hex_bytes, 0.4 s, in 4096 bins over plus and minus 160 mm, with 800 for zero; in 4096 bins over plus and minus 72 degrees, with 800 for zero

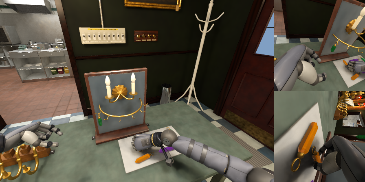R 6 573 460, -22 70 67, -95 0 -32, 9, tips 15 29 124, 15 62 126, 6 44 73, -10 40 65, -22 39 59. L -297 350 304, 74 64 20, 26 0 -97, 20, tips 15 -22 125, 15 -72 125, 6 -44 74, -10 -40 66, -21 -39 60. Base. Camera 592, 0 45 89, 100 0 0

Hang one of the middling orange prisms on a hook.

7307F37387F380C80DFFF8037E78097F78228108018037E38008007DE8028007EF800800800800800800CA2800800800800800800800800800800800800800800800800800800
